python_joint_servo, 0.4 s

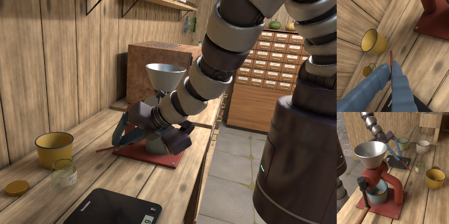R joints -27 17 -22 35 -139 11 85, 576 105 151, 72 -19 -67, -61 -62 -49, 6. Torso joints 377. Camera 272 741 522, 23 -91 -35, -96 -27 9
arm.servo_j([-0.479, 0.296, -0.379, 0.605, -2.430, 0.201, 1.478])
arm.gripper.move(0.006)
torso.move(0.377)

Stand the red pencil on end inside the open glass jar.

arm.servo_j([-0.342, 0.239, -0.233, 0.549, -2.576, 0.104, 1.347])
arm.gripper.move(0.000)
torso.move(0.379)
